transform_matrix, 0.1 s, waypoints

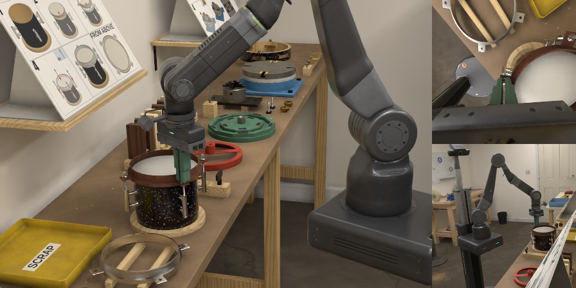R 395 275 993, 0 -1 -100, 99 -15 0, 4. Base. Camera -594 1350 1618, 60 -72 -36, -78 -63 -3
matrix: 0.146 0.989 -0.003 0.395 0.989 -0.146 -0.005 0.275 -0.005 -0.003 -1.000 0.993; gripper: 0.004
base: 0.000 0.000 0.000

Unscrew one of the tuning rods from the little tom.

matrix: -0.311 0.950 -0.003 0.396 0.950 0.311 0.002 0.275 0.002 -0.002 -1.000 0.992; gripper: 0.000
base: 0.000 -0.001 0.000
